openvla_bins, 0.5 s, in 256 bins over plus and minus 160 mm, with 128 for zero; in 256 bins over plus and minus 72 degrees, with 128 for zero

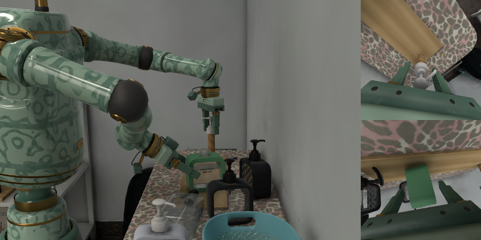R 32 142 1310, 81 50 31, -21 -24 95, 88. L 110 33 1594, 4 98 22, -44 -18 88, 56. Base. Camera 1260, -3 -97 -22

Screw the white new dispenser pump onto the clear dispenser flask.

127 128 128 128 128 128 97 127 117 125 128 128 128 54 128 128 128
